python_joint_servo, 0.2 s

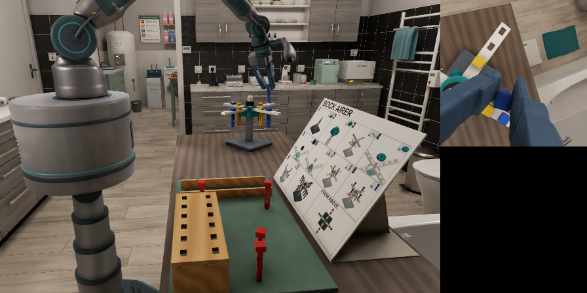R joints 3 45 84 10 30 133, 751 -21 262, 35 7 -93, 56 -82 15, 17. Torso joints 337. Base. Camera -20 -1060 413, 43 85 -31, 89 -46 -1
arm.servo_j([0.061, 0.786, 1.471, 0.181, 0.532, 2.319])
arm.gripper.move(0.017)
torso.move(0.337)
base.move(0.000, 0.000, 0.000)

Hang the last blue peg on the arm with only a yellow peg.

arm.servo_j([0.001, 0.844, 1.389, 0.215, 0.509, 2.602])
arm.gripper.move(0.000)
